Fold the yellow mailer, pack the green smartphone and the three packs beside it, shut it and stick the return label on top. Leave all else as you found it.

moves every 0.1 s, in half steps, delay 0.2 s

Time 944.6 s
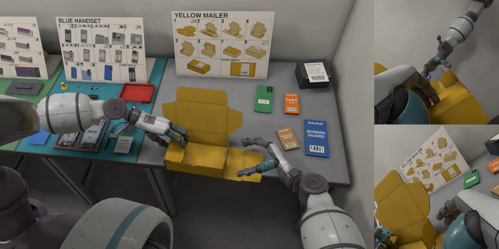C553 R531729387408534521523500597117t521489653i530627654m506626655e568683241 L466731406542590491412543521055t522475653i530401655m506398654e314672393

Rt500488494i500511494m500511494
Rt499487493i500514492m500511493
Rt497489493i500515490m500511492
Rt499489493i500507493m500511492
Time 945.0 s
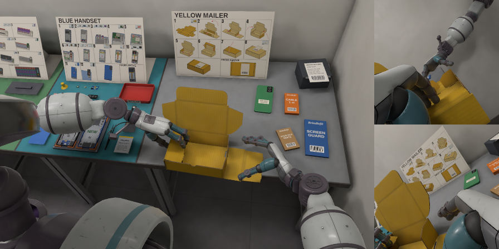C553 R531729387408534521523500597119t521475646i530638650m506640649e568683241 L466731406542590491412543521055t522475653i530401655m506398654e314672393

Rt499490492i500513489m500511491
Rt502490489i500513488m500511490
Rt501490490i500513488m500510490
hold
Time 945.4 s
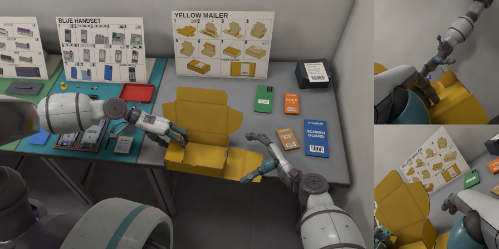C553 R531729387408534521523500597119t520462637i530653637m506654638e568683241 L466731406542590491412543521055t522475653i530401655m506398654e314672393

Rm500503497
R494504504
R467512511
R441522517
